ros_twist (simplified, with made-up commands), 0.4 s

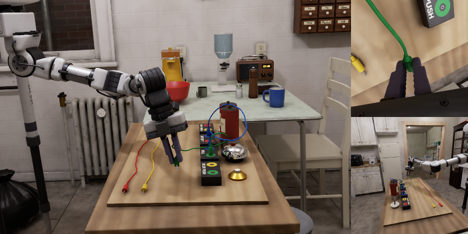R 844 -333 107, 26 -9 -96, 96 1 26, 12. Camera 1022 -1301 496, -17 95 -26, 99 16 -4

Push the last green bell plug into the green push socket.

twist: {linear: {x: 0.054, y: 0.051, z: 0.049}, angular: {x: 0.93, y: -0.35, z: -0.42}}
gripper: {position: 0.000}
